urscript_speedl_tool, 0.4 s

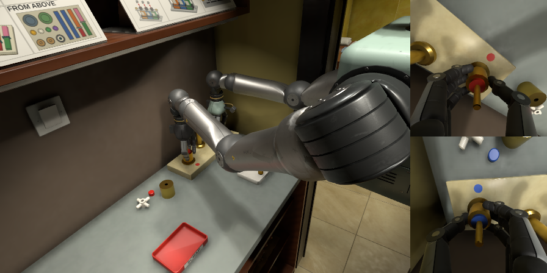R 12 593 1052, 2 100 1, -59 2 -81, 34, tips 0 -25 144, 23 16 144, 0 27 147, -23 16 144. L -126 591 865, 1 100 -1, -7 -1 -100, 36, tips 0 25 145, 23 -18 144, 0 -29 147, -23 -19 145. Base. Camera 664, -5 51 86, 100 9 0

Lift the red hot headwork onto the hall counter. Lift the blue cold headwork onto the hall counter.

speedl(in_tool([-0.003, -0.001, 0.001, 0.00, 0.01, -1.89]), a=5) # right
rq_move(217) # right
set_thumb([0.000, 0.000, 0.000]) # right
set_index([0.000, -0.003, 0.001]) # right
set_middle([0.000, -0.004, -0.002]) # right
set_ring([0.000, -0.003, 0.001]) # right
speedl(in_tool([0.002, -0.003, 0.000, 0.00, 0.01, -1.90]), a=5) # left
rq_move(213) # left
set_thumb([0.000, 0.000, 0.000]) # left
set_index([0.000, 0.000, 0.000]) # left
set_middle([0.000, 0.000, 0.000]) # left
set_ring([0.000, 0.000, 0.000]) # left
set_base([0.000, 0.000, 0.000])
